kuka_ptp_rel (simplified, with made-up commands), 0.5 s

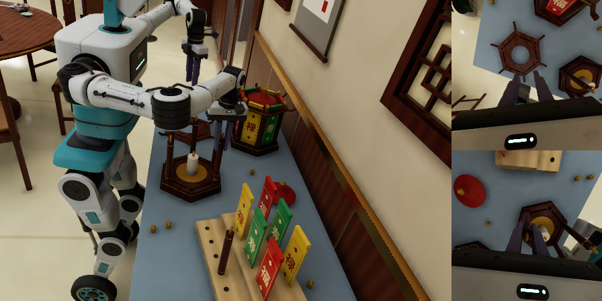R joints 99 30 -96 98 -82 88 -38, 457 -108 206, 0 0 -100, -96 -27 0, 21. L joints 126 67 -105 135 -67 93 -73, 299 250 273, 0 0 -100, 64 -77 0, 35. Torso joints 385. Base. Camera 431 -1027 834, 4 82 -57, 99 5 15

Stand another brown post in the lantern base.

R: PTP_REL {A1 -0.21, A2 -0.12, A3 -0.06, A4 0.05, A5 -0.23, A6 -0.16, A7 -0.34}
R: GRIP(0.0)
